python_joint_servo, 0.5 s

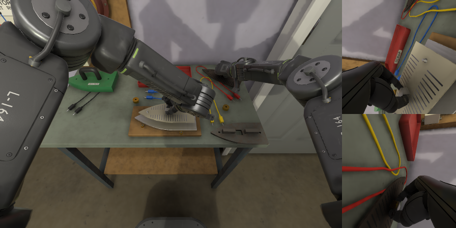R joints 92 21 -145 46 37 6 36, 765 -254 19, 60 -35 -72, 50 87 -1, 5, tips 14 27 104, 14 52 105, 5 37 53, -9 36 47, -18 35 43. L joints 112 -6 -129 99 72 -81 97, 497 9 75, 2 50 -87, -100 0 -3, 4, tips 13 -27 104, 14 -51 105, 5 -38 53, -8 -35 47, -18 -35 43. Torso joints 660. Base. Head 0 52. Camera 130 -1 523, 61 0 -79, 0 -100 0
right.servo_j([1.602, 0.358, -2.537, 0.799, 0.641, 0.111, 0.626])
right.gripper.move(0.005)
right.move_thumb(0.014, 0.027, 0.104)
right.move_index(0.014, 0.052, 0.105)
right.move_middle(0.005, 0.037, 0.053)
right.move_ring(-0.009, 0.036, 0.047)
right.move_little(-0.018, 0.035, 0.043)
left.servo_j([1.957, -0.097, -2.248, 1.724, 1.251, -1.412, 1.693])
left.gripper.move(0.004)
left.move_thumb(0.013, -0.027, 0.104)
left.move_index(0.014, -0.051, 0.105)
left.move_middle(0.005, -0.038, 0.053)
left.move_ring(-0.008, -0.035, 0.047)
left.move_little(-0.018, -0.035, 0.043)
torso.move(0.660)
base.move(0.000, 0.000, 0.000)
head.move(-0.001, 0.909)

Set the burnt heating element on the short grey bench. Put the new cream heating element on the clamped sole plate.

right.servo_j([1.604, 0.358, -2.538, 0.801, 0.641, 0.110, 0.627])
right.gripper.move(0.009)
right.move_thumb(0.014, 0.024, 0.104)
right.move_index(0.014, 0.055, 0.105)
right.move_middle(0.005, 0.038, 0.053)
right.move_ring(-0.009, 0.036, 0.046)
left.servo_j([1.881, -0.107, -2.266, 1.693, 1.194, -1.417, 1.718])
left.gripper.move(0.000)
left.move_thumb(0.014, -0.040, 0.100)
left.move_index(0.015, -0.038, 0.100)
head.move(-0.004, 0.907)
